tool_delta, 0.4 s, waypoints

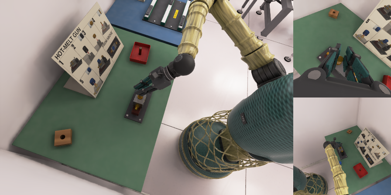R 48 657 378, -68 72 -14, -20 0 98, 18. Camera 825, 10 88 46, 99 -12 0

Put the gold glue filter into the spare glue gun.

R491499510500500500482
